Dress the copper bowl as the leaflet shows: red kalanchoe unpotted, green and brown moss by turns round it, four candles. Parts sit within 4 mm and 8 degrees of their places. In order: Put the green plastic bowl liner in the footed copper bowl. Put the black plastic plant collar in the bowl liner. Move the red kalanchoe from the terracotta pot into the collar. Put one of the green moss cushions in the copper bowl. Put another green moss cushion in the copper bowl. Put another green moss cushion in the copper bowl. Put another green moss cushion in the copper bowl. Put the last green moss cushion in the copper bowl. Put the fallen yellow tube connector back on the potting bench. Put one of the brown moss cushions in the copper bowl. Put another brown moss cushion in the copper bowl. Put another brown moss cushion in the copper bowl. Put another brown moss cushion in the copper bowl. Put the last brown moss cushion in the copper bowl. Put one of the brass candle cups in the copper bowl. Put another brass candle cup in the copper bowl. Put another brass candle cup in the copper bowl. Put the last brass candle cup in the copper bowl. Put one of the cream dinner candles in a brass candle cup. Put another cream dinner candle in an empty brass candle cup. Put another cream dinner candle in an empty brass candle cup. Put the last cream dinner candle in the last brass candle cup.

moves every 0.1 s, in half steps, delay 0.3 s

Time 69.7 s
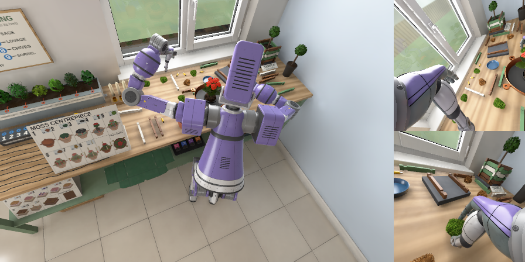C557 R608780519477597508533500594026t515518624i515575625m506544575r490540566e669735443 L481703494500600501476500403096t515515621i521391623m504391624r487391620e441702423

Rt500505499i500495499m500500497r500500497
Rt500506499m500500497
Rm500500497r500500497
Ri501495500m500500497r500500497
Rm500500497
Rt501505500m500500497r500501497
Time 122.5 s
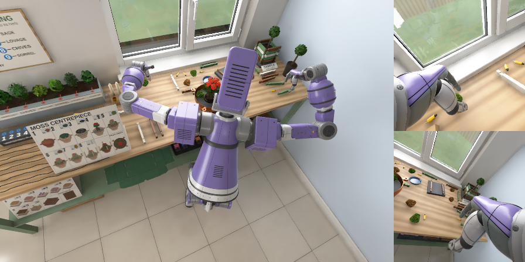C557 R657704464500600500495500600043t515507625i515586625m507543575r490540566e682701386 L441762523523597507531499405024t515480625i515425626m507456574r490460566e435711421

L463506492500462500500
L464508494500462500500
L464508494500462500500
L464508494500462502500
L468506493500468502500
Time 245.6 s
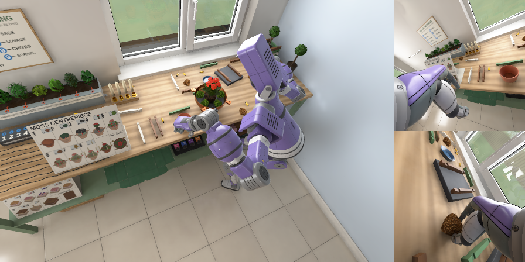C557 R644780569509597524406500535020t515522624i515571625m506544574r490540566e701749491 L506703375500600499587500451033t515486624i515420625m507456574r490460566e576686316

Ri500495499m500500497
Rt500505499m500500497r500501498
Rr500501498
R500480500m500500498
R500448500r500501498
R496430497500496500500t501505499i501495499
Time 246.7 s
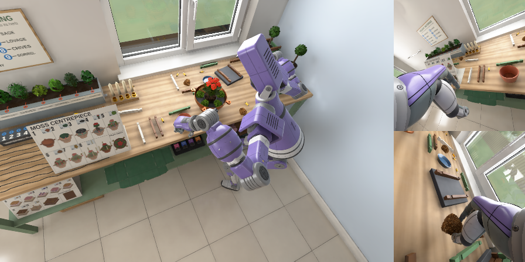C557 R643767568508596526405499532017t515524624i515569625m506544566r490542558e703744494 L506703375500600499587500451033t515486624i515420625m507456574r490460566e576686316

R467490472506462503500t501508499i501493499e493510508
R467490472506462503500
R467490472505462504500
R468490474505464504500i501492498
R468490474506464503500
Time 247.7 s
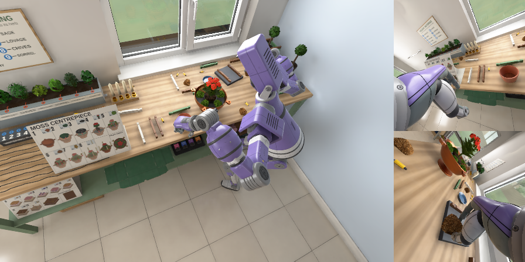C557 R625759554481592533407494465016t515526624i516568625m506545563r490543556e701745501 L506703375500600499587500451033t515486624i515420625m507456574r490460566e576686316

R466490475506462503500
R466490475506462503500
R468490474506464503500
R468490474506464503500
R469490475505464504500
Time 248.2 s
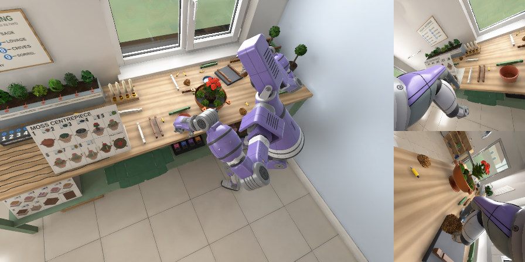C557 R616756547468590530424494435015t515526624i516567625m506545563r490543555e697745508 L506703375500600499587500451033t515486624i515420625m507456574r490460566e576686316

R467490476505462504500
R466490475503462505500
R467490476501464506500
R467490476501464506500
R467490476499464507500
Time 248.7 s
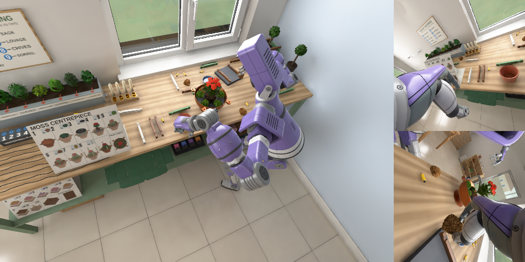C557 R607753539455587521452496413015t515526624i516567625m506545563r490543555e692743518 L506703375500600499587500451033t515486624i515420625m507456574r490460566e576686316

R467490476497464506500
R467490476498464505500e470474543
R466490477499464507500e470468543
R466490477497464508500
R466490477497464508500
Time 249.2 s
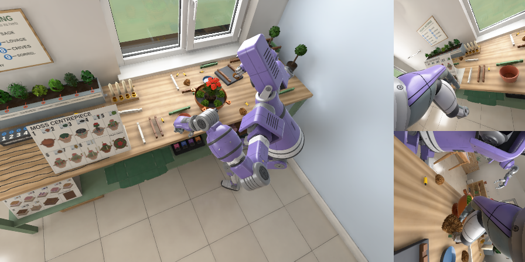C557 R598750532446584504484494401014t515527624i516567625m506545563r490543555e684739529 L506703375500600499587500451033t515486624i515420625m507456574r490460566e576686316

R466490477499464507500
R465490476499462507500
R466490477499464507500
R465490476497464508500t502507499
R465490476497464508500
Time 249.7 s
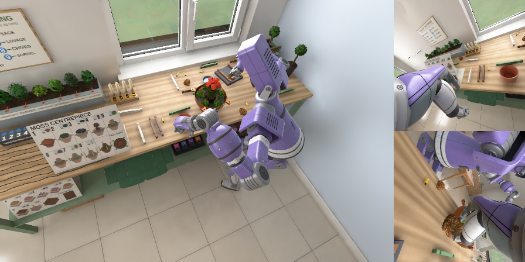C557 R588747525443580483519493402014t515527624i516567625m506545563r490543555e674730541 L506703375500600499587500451033t515486624i515420625m507456574r490460566e576686316

R466490477499464507500
R466490477499464507500
R465490476497464508500
R463490476497464508500
R463490476500464509500
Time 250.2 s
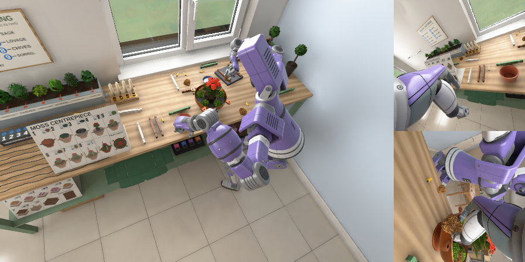C557 R579744517447576463552494415014t516527624i516567625m506545563r490543555e660713551 L506703375500600499587500451033t515486624i515420625m507456574r490460566e576686316

R463488476500464509500e419450500
R468490478499468507500e429474498
R475492482498474505500e443490498
R483496489499484503500e463498499
hold
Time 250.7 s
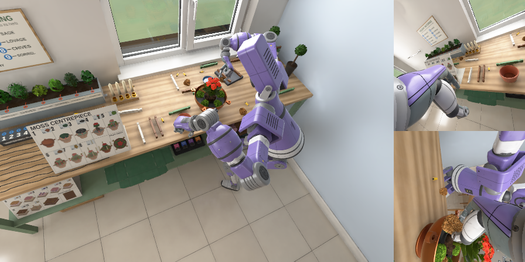C557 R569741510458572445578498438014t516527624i516567625m506545563r490543555e639693553 L506703375500600499587500451033t515486624i515420625m507456574r490460566e576686316

R500500500501498502500t499507499
hold
R500498500500500500500
R494508492
R482522478t501508498i500492499e480514501
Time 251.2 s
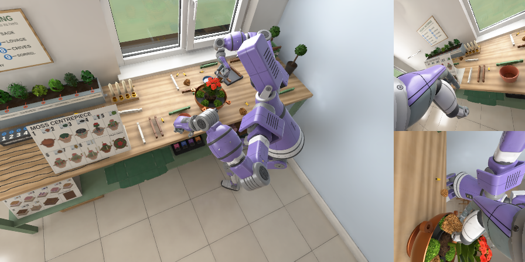C557 R566740507464571439586500449014t516527624i516567625m506545563r490543555e631692553 L506703375500600499587500451033t515486624i515420625m507456574r490460566e576686316

R478532471e470528502
R479534473e474528502
R486528482e480522501
R495528491e489518501
R498526496
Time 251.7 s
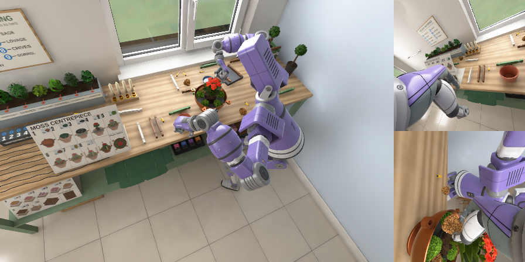C557 R563744503465571439586500450014t515527624i515567625m506545563r490543555e627695553 L506703375500600499587500451033t515486624i515420625m507456574r490460566e576686316

R500524500
R502520504
R504516507
R504510507
hold
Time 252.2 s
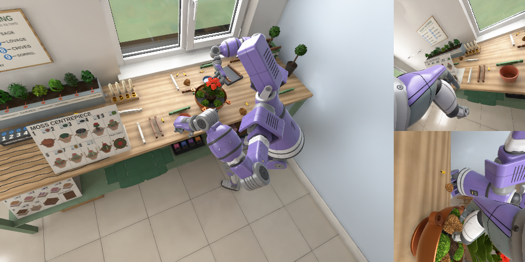C557 R561752500464571439586500449014t515527624i515567625m506545563r490543555e624699553 L506703375500600499587500451033t515486624i515420625m507456574r490460566e576686316

hold
hold
Rt501504499i501496499
Rt500499500i500499500
Ri500501500
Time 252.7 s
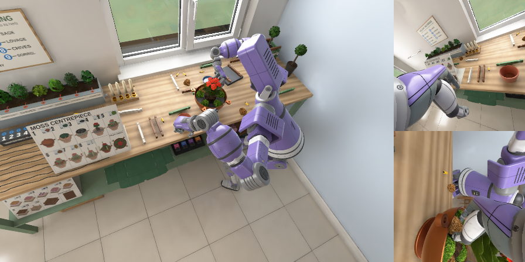C557 R561754501464571439586500449014t515527624i515567625m506545563r490543555e624700553 L506703375500600499587500451033t515486624i515420625m507456574r490460566e576686316

Rt500498500i500502500
Rt500498500i500502500
Rt500497500i500503500
Rt500495500i500505500m500499504r500499504
Rm500500506r500499505
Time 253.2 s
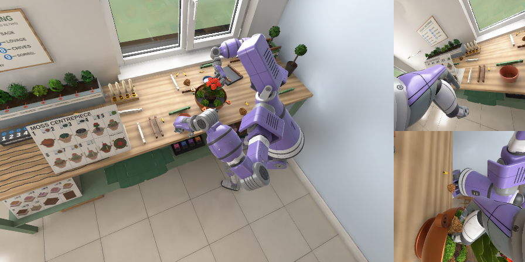C557 R561754501464571439586500449017t514525624i515569626m506545563r490543555e624700553 L506703375500600499587500451033t515486624i515420625m507456574r490460566e576686316

Ri500502500m500500506r500499505
Rm500500506r500499506
Rt501499500m500499505r500499505
Rm500500502r500499504
Rm500500502r500499502
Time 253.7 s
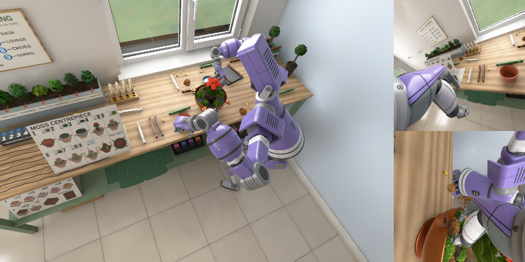C557 R561754502464571439586500449024t514520624i515574626m506544569r490542561e624700553 L506703375500600499587500451033t515486624i515420625m507456574r490460566e576686316

hold
R500494500r500500501
R501484502
R503466505e513504502
R508446511e517502502
R514444522e519496501
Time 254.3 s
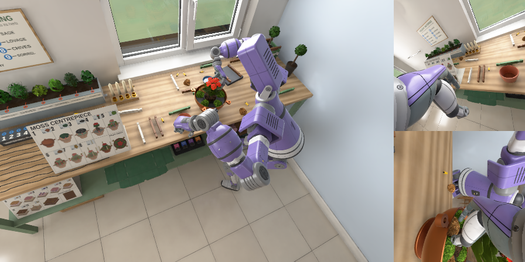C557 R561753502464571439586500449024t515520624i515574626m507543574r490540566e624699553 L506703375500600499587500451033t515486624i515420625m507456574r490460566e576686316

R519454533
R517472529
hold
R501498502
hold
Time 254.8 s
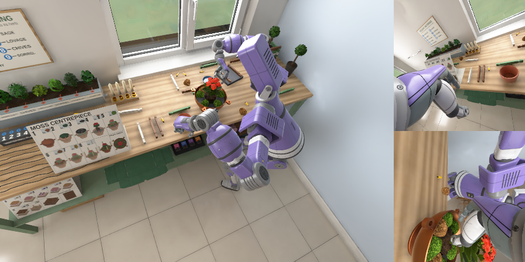C557 R564741506464571439586500449024t515520624i515574626m507543574r490540566e630699554 L506703375500600499587500451033t515486624i515420625m507456574r490460566e576686316

hold
R493522486500494500500t500501500i501498500
R483544473500490500500t500506499i501493499m500500499r500500499
R483548471500492500500t500502500i500497500m500500501r500499500
R488540477500494500500t500502500i500497500r500500499
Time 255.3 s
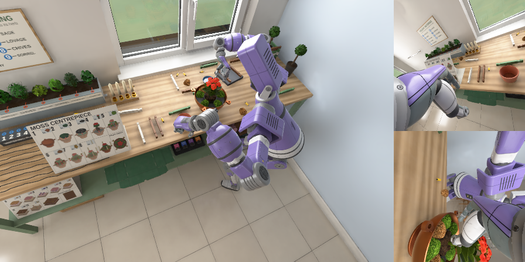C557 R565740508464571439586500449024t515520624i515574626m507543574r490540566e631699554 L506703375500600499587500451033t515486624i515420625m507456574r490460566e576686316

R494530485t500506499i500494499m500500498r500500498
R495524491t500501500i500501500m499500500r500501500
R497522495500500500500t500499500i500502500r500500501
R497520495m500500502
R498512496
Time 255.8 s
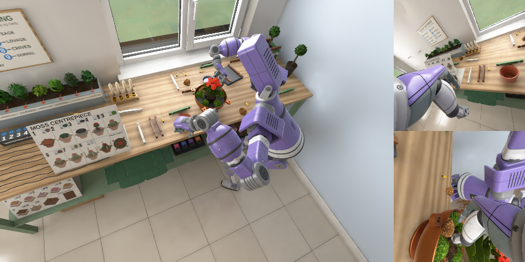C557 R562750502468571437589500455017t515524624i515569625m507543574r490540565e623700553 L506703375500600499587500451033t515486624i515420625m507456574r490460566e576686316

R500504500
hold
R500500500
Rt500502500i500498500
Rt500504500i500496500
Ri500496500
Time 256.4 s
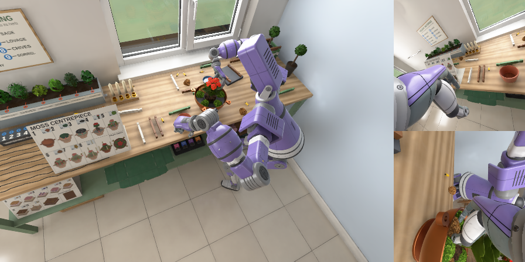C557 R562755501468571437589500455019t515523624i515571625m506543575r490540566e622701553 L506703375500600499587500451033t515486624i515420625m507456574r490460566e576686316

Rt500504500i500495500
Rt500500501i500499500
Rt500499500m500500499r500500499
Rm500500498
Rt500502499i500497499r500500498
hold
R500500500500502500500m500500499
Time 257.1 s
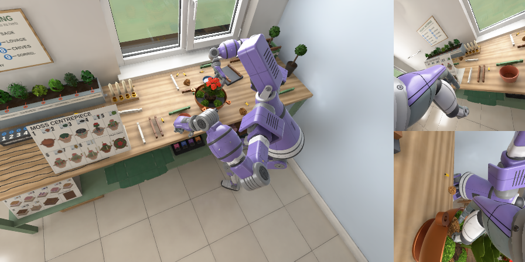C557 R562755501468571437589500455015t515525625i515568626m506543574r490540566e622701553 L506703375500600499587500451033t515486624i515420625m507456574r490460566e576686316

R499498503500504500500
R499498503500506500500
R501498502500506500500
R501498502500506500500
R499498503500506500500
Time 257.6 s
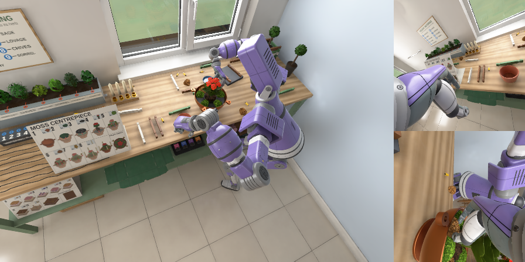C557 R561754501467571437589500454013t515526624i515566625m507543572r490540564e622701553 L506703375500600499587500451033t515486624i515420625m507456574r490460566e576686316

hold
R500498500500502500500t500500501i499501501m500500502r500500502
Rt500503501i499498501
R500500500
Ri500497499
